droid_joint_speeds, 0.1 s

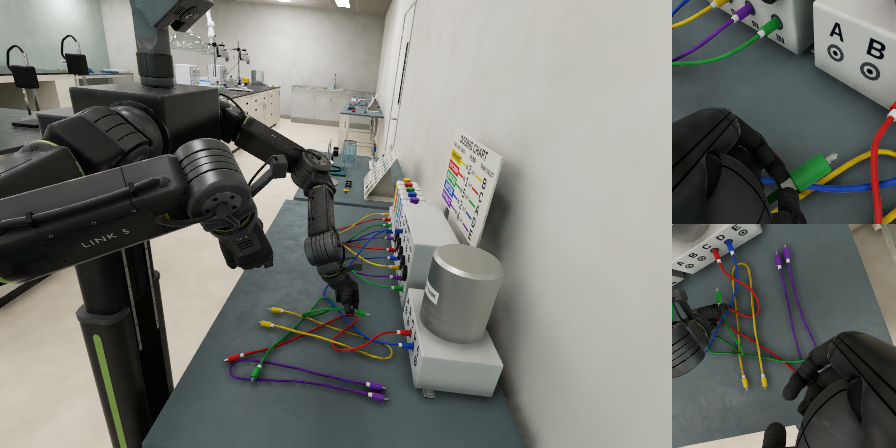R joints -39 77 51 131 119 -81 95, 322 -250 367, -24 92 -32, 42 -19 -89, 11, tips 14 23 90, 15 56 92, 5 36 63, -9 34 55, -18 33 50. L joints 66 7 -104 83 42 -81 168, 507 -39 68, 25 -43 -87, -34 -88 33, 0, tips 15 -31 91, 16 -45 92, 6 -38 53, -9 -36 47, -18 -35 43. Torso joints 871. Base. Camera 457 -748 628, -2 91 -41, 99 6 9

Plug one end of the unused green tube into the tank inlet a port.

[0.00, 0.00, 0.00, 0.00, 0.00, 0.00, 0.00, 0.86, 0.000, 0.000, 0.000, 0.000, 0.000, 0.000, 0.000, 0.000, 0.000, 0.000, 0.000, 0.000, 0.000, 0.000, 0.000, -0.09, 0.19, 0.19, -0.19, 0.04, 0.04, 0.28, 1.00, 0.000, 0.000, 0.000, 0.000, 0.000, 0.000, 0.000, 0.000, 0.000, 0.000, 0.000, 0.000, 0.000, 0.000, 0.000, 0.000, 0.000, 0.000, 0.00]
